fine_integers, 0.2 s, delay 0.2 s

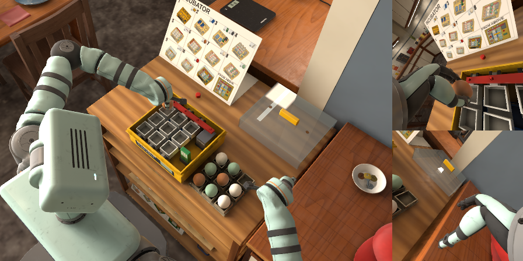R 490 -281 994, 0 0 -100, 100 0 0, 81, tips 12 -9 103, 18 87 105, 3 88 105. L 521 231 975, 0 -1 -100, -74 -68 1, 35, tips 13 -14 105, 18 -62 106, 3 -62 106. Base. Camera 6 -380 1999, 40 37 -84, 68 -74 0
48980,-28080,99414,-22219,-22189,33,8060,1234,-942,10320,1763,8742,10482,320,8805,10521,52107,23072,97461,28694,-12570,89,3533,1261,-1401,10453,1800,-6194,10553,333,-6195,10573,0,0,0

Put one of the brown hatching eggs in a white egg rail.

48979,-28077,99415,-22224,-22191,40,8060,1235,-950,10317,1756,8716,10426,322,8822,10519,52110,24082,96908,29065,-11946,-16,2064,1161,-2501,10253,1757,-5524,10435,356,-5705,10444,-1,5,3
